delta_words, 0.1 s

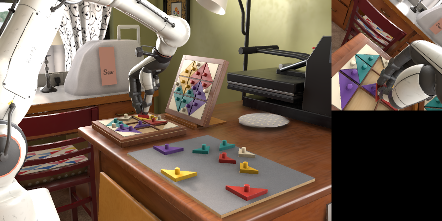R -78 281 1150, 0 100 1, -62 -1 79, 2, tips 22 54 176, 34 76 178, 9 78 178, -15 61 79, -31 59 72. Camera 371, 0 24 97, 100 0 0

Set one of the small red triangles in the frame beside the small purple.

R left 9 down 6 away 25 ccw 10 tipleft 1 close 2t500509497i500498499m500493497r500500500l501500500
